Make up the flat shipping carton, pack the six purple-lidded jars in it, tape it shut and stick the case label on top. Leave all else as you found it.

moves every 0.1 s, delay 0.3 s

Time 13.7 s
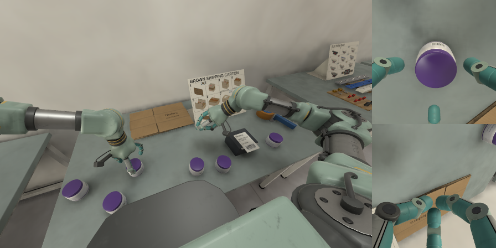C544 R518608351437576511425436513006t500489646i509506647m490506647e616568310 L441626316500600500400500507081t500548647i542476647m458476647e390534280 E480544

L499505498t500495500i496502500m504502500
Lt500497500i496502500m505503500
Lt500488498i485509496m516509496
Lt500485496i481511494m520511494
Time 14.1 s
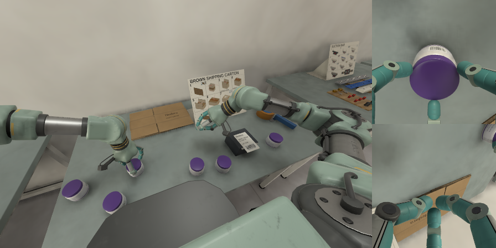C544 R518608351437576511425436513006t500489646i509506647m490506647e617568310 L441632316500600500400500507061t500540646i533481646m467481646e390539281 E480544

Lt500488497i484509495m516510495
Lt500491497i488507496m513508496
Lt500494498i491505497m510506497
Lt500495499i493504498m508505498
Lt500495499
L500499499
Lt500494499i492504498
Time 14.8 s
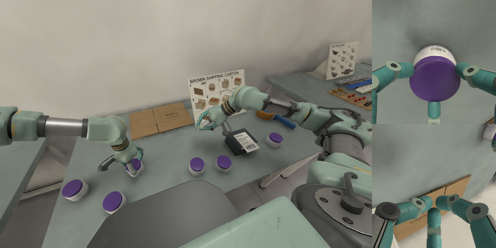C544 R518608351437576511425436513006t500489646i509506647m490506647e616568310 L441633316500600501400500507058t500538646i532482646m468482646e390539281 E480544

L500498499m509505498
L500493499
L501487497
L505480489500503500500
L512477478500508500500
L520479464500517500500
L527484453500526500500
L530490447500532500500
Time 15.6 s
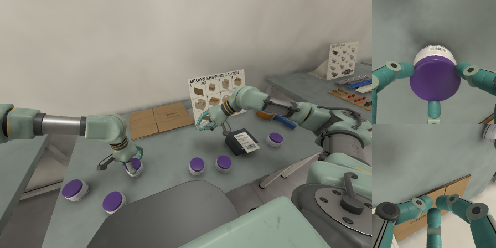C544 R518608351437576511425436513006t500489646i509506647m490506647e617568310 L442630315499600500400499508058t500538646i531482646m468482646e391538280 E480544

L531496445500534500500
L529502449499530500500t500495499i493503499m508505498
L525507455499523500500
L517513469499514500500
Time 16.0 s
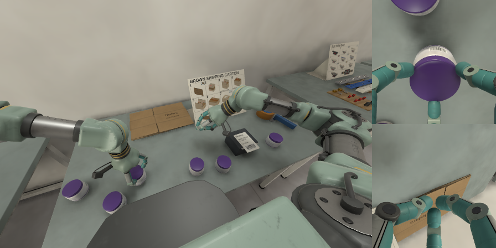C544 R518608351437576511425436513006t500489646i509506647m490506647e617568310 L449625302499600501406499533058t500538646i532482646m468482646e391533280 E480544

L509518482m507505498
L503518492
L500516497t500496500i495503499m505503499
L499510498t500499500i498501500m502501500
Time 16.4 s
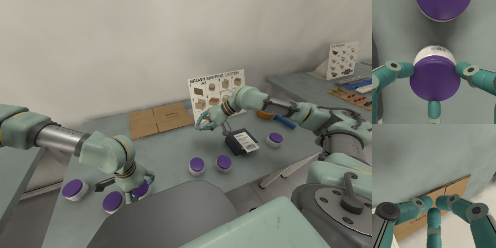C544 R518608351437576511425436513006t500489646i509506647m490506647e616568310 L457628289499600500416499555059t500539646i532482646m468482646e395535284 E480544

Lt500501500i501500500m500499500
Lt500502500i502499500m498499500
L500500499t500503500i503498500m497498500
Lt500504500i504497500m496498500
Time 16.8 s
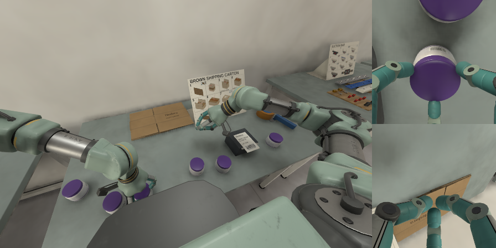C544 R518608351437577511425436513006t500489646i509506647m490506647e616568310 L457633288499600500417500556060t500539647i532482647m467482647e396540285 E480544

Lt500506500i507496500m494496500
hold
hold
Li502499500
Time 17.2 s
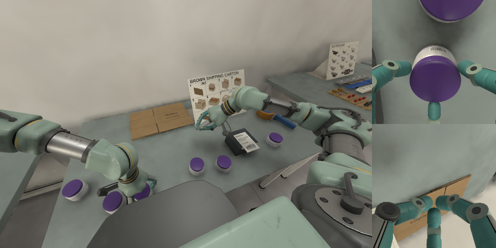C544 R518608351437576511425436513006t500489646i509506647m490506647e616568310 L457633288499600500417499556068t500543647i536480647m464480647e396540286 E480544

Li501499500
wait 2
L499492499
L499484499
L500472499
R498499501 L499464500501499500500t500496500i496502500m504502500
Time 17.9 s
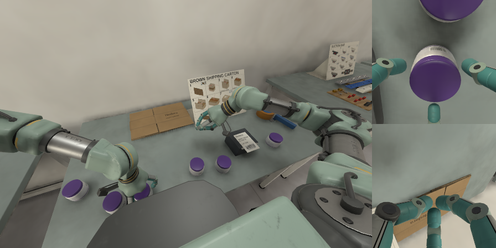C544 R518608351437576511425436513006t500489646i509506647m490506647e616568310 L457633288499600500417499556077t500547647i541477647m460477647e396540286 E480544

R491503511500502499500 L497470510502496499500t500488500i490506500m510506500
R482507525499505499500 L493481523503491499500t500488500i490506500m510506500
R471512540499509498500 L489493539504485498500t500488500i489506500m510506500
R464515551499512497500 L486499550506479498500t500487500i489506500m511506500
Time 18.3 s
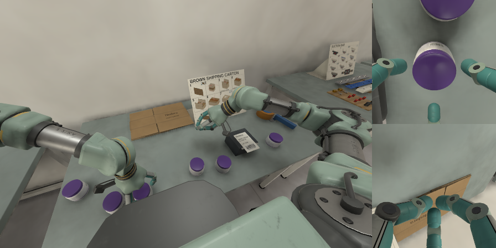C544 R517608352437577511425436513006t500489646i509506647m490506647e616568311 L457624289499600501416499555069t500542647i537479647m463479647e396532283 E480544

R460517557499516496500 L484501556508474497500t500487500i489506500m511506500
R458518559499518496500 L484502557509470496500t500487500i489506500m511506500
R458518559499520496500 L485501556510467495500t500487500i489506500m511506500
R458518559499521497500 L485501555510466494500t500494500i489507500m511506500
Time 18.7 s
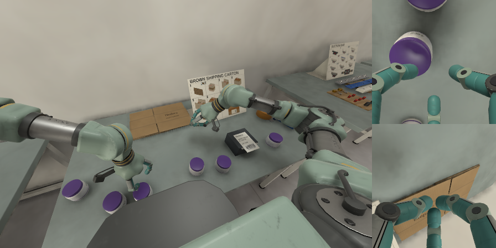C544 R510612364439578515425437520006t500489646i509506647m490506647e608572318 L454623300501600505409499542041t500527647i525485647m475485647e394531282 E480544

R458519560500521497500 L485501552510466493500t500494500i495503500m505503500
R458521560500520498500 L486501551510466492500t500498499i497502499m503502499
R458524559500519498500 L486501549510467491500t500494498i494503497m505503497
R460527556501516498500 L487501548510467490500t500499500i499501500m501501500
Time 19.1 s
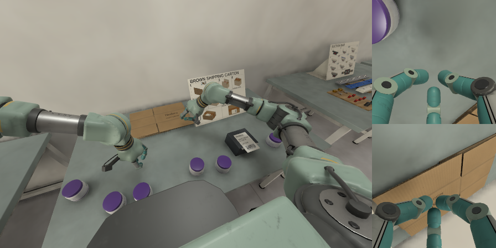C544 R497618382446581525428441537006t500489646i509506647m490506647e591576328 L450623318502599515400501509013t500515647i513493647m487492647e393533281 E480544

R466531548501512499500 L487501547510467489500t500497499i495503498m504503498
R474534537501508499500 L487501546510467488500t500494497i492504496m508505496
R485532523 L487501546509467487500t500501501i501500501m500500501
R493528511 L487501546509468486500i503498502
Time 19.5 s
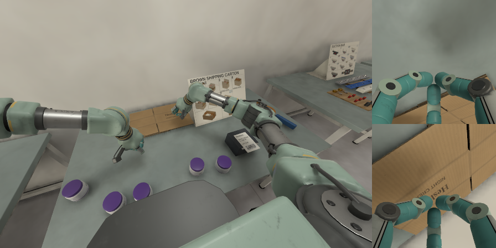C544 R485626401454582534435443550006t500489646i509506647m490506647e570579335 L446624334504597526404511474006t500510646i509495646m490494646e392536281 E480544

R498520503 L487501548509468486500t500502501
R500514499 L487501549509469485500
R501507499 L487502551509469484500
L486502553508470483500
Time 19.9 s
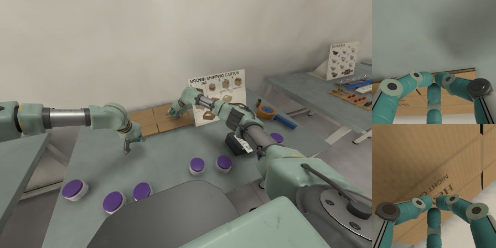C544 R480637408456582536437443553006t500489646i509506647m490506647e554584335 L442625350507592537424529442005t500511647i509495647m491495646e392542282 E480544

L485504556508470483500
R500499498 L485505558508472482500
L484509559507474483500
L485512558507478485500
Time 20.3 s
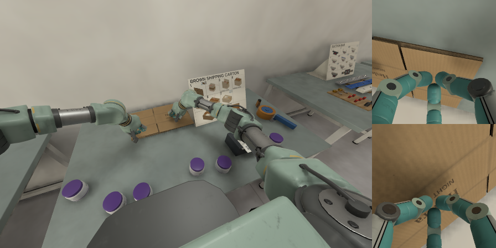C544 R480639409456582537437443553006t500489646i509506647m490506647e554585335 L439626365508588546448543426005t500511646i509494647m491495647e394547284 E480544

L487518549505484489500
L490522537504490493500
L494524522
L497523510
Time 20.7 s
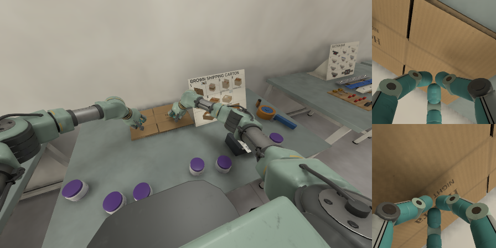C544 R480639408456582537437443553006t500489646i509506647m490506647e554585335 L434629384510584554478555419005t500511646i509494647m491495647e400556289 E480544

L499520502
L500514499
L501509498
hold
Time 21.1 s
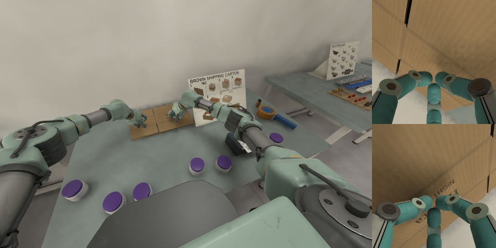C544 R480639408456582537437443553006t500489646i509506647m490506647e554585334 L432636391510582556485557419005t500511646i509494647m491495647e408566292 E480544

hold
hold
hold
hold
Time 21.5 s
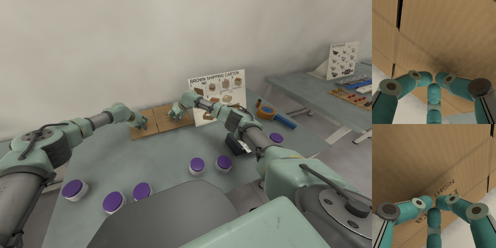C544 R480639408456582537437443553006t500489646i509506647m490506647e554585335 L432640392510582557485558420005t500511646i509494647m491495647e409569292 E480544

hold
R499497498 L500498496
L500497496
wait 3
R500498498 L501498498
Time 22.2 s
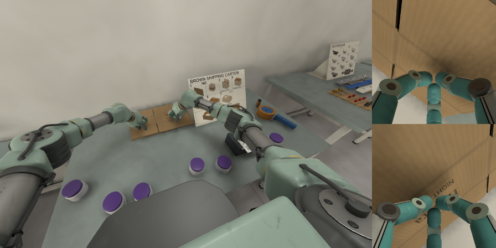C544 R480639408456582537437443553006t500489646i509506647m490506647e554585335 L432639391510582557485558420005t500511646i509494647m491495647e409569292 E480544

hold
R500499498
R500501498 L501499498
R500504498
R500506498 L500500497
R500506497
R500505492 L500499491
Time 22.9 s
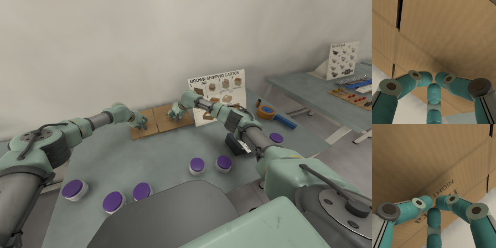C544 R480639408456582537437443553006t500489646i509506647m490506647e554585335 L432639391510582557485558420005t500511646i509494647m491495647e409569292 E480544

R500504485 L500499484
R500504475 L500499475
R500504468t500498501 L499499468
R500503461 L500499461
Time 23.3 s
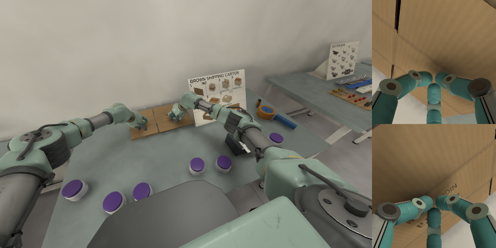C544 R480641408456582537437443553005t500490646i509506647m490506647e554586334 L432640390510582557485558420005t500511646i509494647m491495647e409569292 E480544

R501503455t500496502 L501500455
R502502451t500494503 L502500451
R504502448 L504500448
R505503446t500492504 L505500446
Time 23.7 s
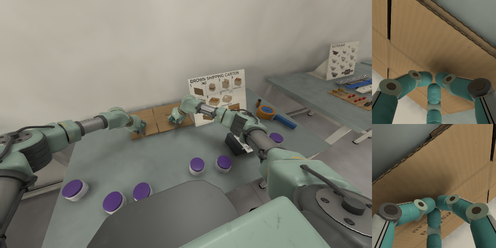C544 R480642399456582537438442553003t500493645i509506647m490506647e560588333 L432640382510581557485558420005t500511646i509494647m491495647e401566288 E480544

R507503444t500491504 L507501445
R508504445t500491504 L509501446
R510504446t500490505 L510501448
R510500450t500501500 L511500451
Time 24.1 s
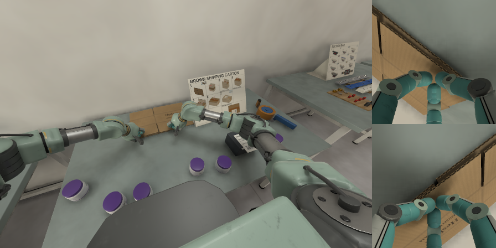C544 R481642384456582537438442553003t500493645i509506647m490506647e569590331 L433640367510581557485558420005t500511646i509494647m491495647e390565281 E480544

R511500453500500500500t500502499 L511500454
R511501457t500502499 L512500458
R511501462t500502499 L511500462
R510503468 L510500468
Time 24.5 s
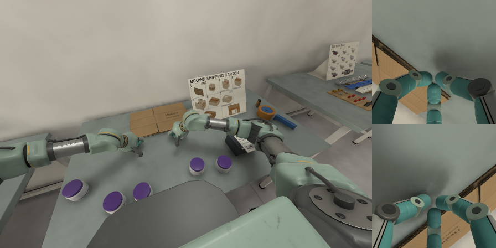C544 R484644367456582537437443553007t500487648i509506647m491506647e578594327 L436641349510581557485558420005t500511646i509494647m491495647e381567272 E480544

R508503475 L508501475
R505503483 L506500483
hold
Rt500497501 L501499496
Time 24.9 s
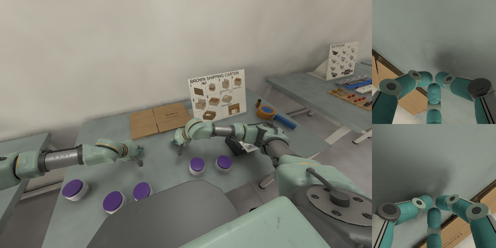C544 R487645357456582537438442553006t500489647i509506647m491506647e582595324 L439641340510581557485558420005t500511646i509494647m491495647e379569269 E480544

hold
Rt500495502
hold
R500498499t500494503 L500497499500499500500
R500490499 L500489499
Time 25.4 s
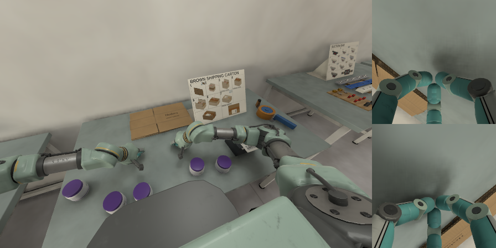C544 R488645354456582537437442553004t500492645i509506647m491506647e583596323 L440642337510582557485558420005t500511646i509494647m491495647e378570268 E480544

R500481501t500493503 L500481501
R499479513 L498480513500500500500
R496482528t500499500 L496485528
R494487544t500503499 L494491545
R492490556 L493494556e521488526
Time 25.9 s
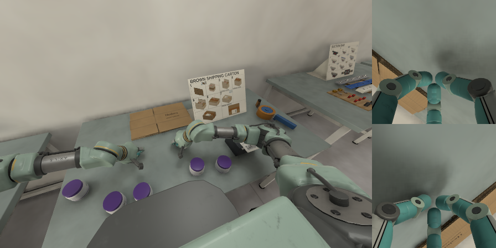C544 R488643354456582537437443553008t500486648i509506647m491506647e583596324 L440639337510582557486558420005t500511646i509494647m491495647e378569268 E480544

R492490563 L492494563e526491529
R491490566 L491494566500500500500e530491531
R491489567 L490494568
R491490567 L490494568
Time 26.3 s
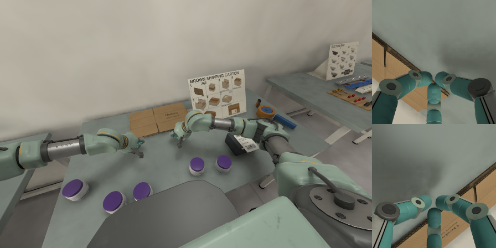C544 R486639368456582537437443553007t500488647i509506647m491506647e581591327 L438636350510582556486557419005t500511646i509494647m491495647e381565272 E480544

R491491568 L490495568
R491492567 L490496567
R492495560 L491500560
R493500550 L492504550
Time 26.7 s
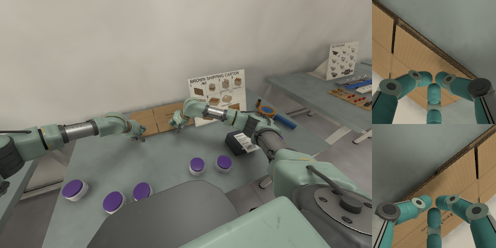C544 R483637388456582536437443553006t500488647i509506647m491506647e572588331 L435635371510582556486557419005t500511646i509494647m491495647e390563281 E480544

R495506532 L495510532500500500500
R497512516 L497513516
R499514505 L499516504
R500515500 L500515499
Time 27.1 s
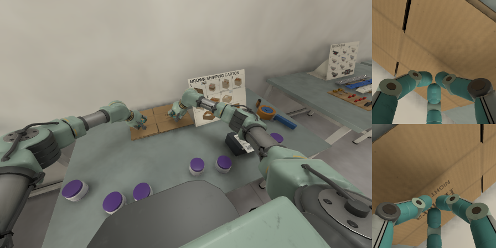C544 R481636406456582536437443553006t500488647i509506647m491506647e558584334 L432636390510582556486557419005t500511646i509494647m491495647e404566290 E480544

R500513499 L500513498
R500511498 L500511498
R501507498 L500508497
R501506498t500498501 L500506497
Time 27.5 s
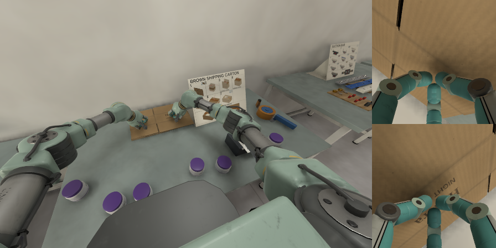C544 R480641409456582537437443553006t500489647i509506647m491506647e552586334 L432641393510582556486557419005t500511646i509494647m491495647e412572293 E480544

R500505499t500496502 Lt500503502
hold
Rt500493503 Lt500506503
Rt500492504 Lt500507503
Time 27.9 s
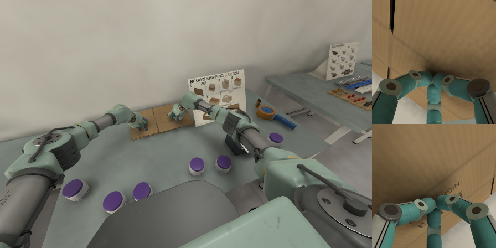C544 R480642410456582537438442552003t500493645i509506647m491506647e552587335 L432643393510582556486557419003t500507645i509494647m491495647e412574294 E480544

Rt500491504 L501502499t500508504
Rt500490505 Lt500508504
R500503498t500489505 Lt500509504
R500504494t500489505 L500502494t500509504
R499504489t500488505 L500503489t500510505
R499504480t500488505 L500503481t500511505e481493492
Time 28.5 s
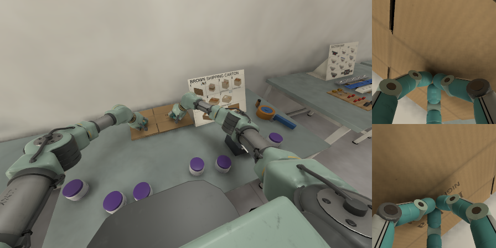C544 R480642410456582537438442553003t500493645i509506647m491506647e551587335 L432643393510582556486557419003t500508645i509494647m491495647e412574294 E480544

R499504472t500487506 L500502472t500512505
R500504465t500486506 L500502465t500513505
R501504463t500485506 L500502462t500514505
R501504470t500485506 L500503470
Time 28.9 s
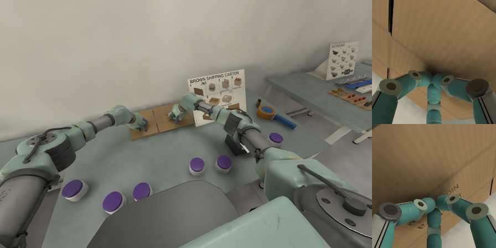C544 R480642406456581538438442552003t500493645i509506647m491506647e555588333 L432643389510582557486558419003t500507645i509494647m491495647e407571291 E480544

Rt500484506 L500504480t500513505
hold
Rt500484506 Lt500513505
Rt500484506
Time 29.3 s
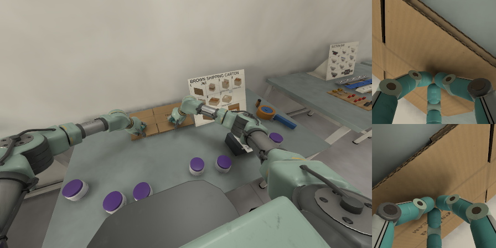C544 R480642399456581538438442552004t500491646i509506647m491506647e561589333 L432642382510582557486558420005t500510646i509494647m491495647e400569288 E480544

Rt500483506 Lt500514506
R500504496 L500502496
R500495496t500482506 L500493496t500515506
R498486495 L498484495499499499500
R488485492 L488483491498496497500
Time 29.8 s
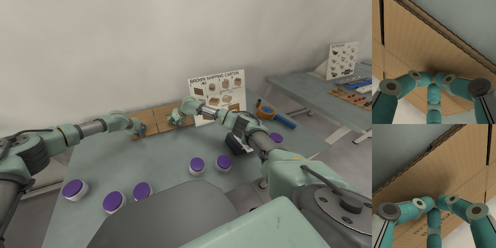C544 R480642398455581538438442552005t500491646i509506647m491506647e562590332 L432642381510582557486558420005t500510646i509494647m491495647e399568287 E480544

R475489488 L475487486497492493500
R459494482t500495502 L461492481496486489500t500502500
R449496478t500501500e460499503 L451494477495480484500t500491497e471497477
R448499478t500504499 L447496476493475481500t500488496
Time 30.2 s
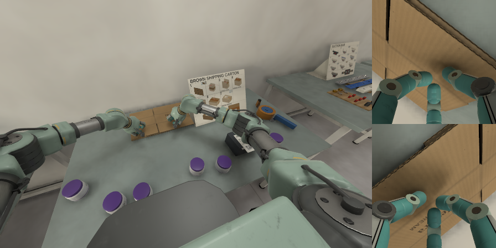C544 R479639396456582537438442553013t500478650i509506647m491506647e562588333 L430639379510582556488557419013t500522651i509494647m491495647e397566286 E480544

R454501481t500508498 L447497475492473480500t500490496
R469507486t500510497 L448497476491472479500
R483512492t500509497 L449498476491472479500
R494514496 L447498475491471480500
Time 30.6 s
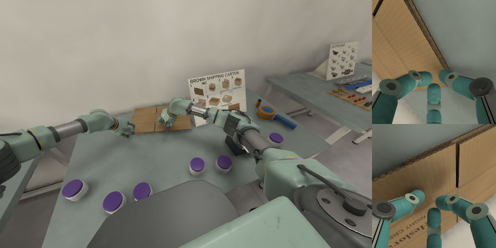C544 R464638391456582537437443553013t500478650i509506647m491506647e553588334 L417638373512584553514552416008t500514648i509494647m491495647e389564279 E480544

R499512498 L446499474491473481500
R501508499 L449501476492477485500
Rt500497501 L456503479494483489500
Rt500495502 L470504486496490493500
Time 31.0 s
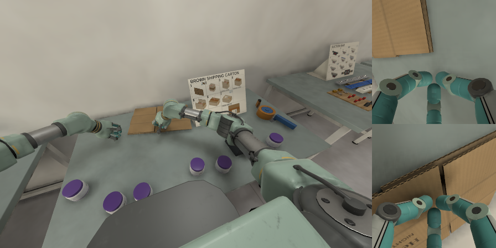C544 R458642389456582537437443553005t500490646i509506647m491506647e547590333 L401638366515586549548537421006t500511647i509494647m491495647e381565271 E480544

Rt500494503
Rt500492504
Rt500491504
Rt500490504
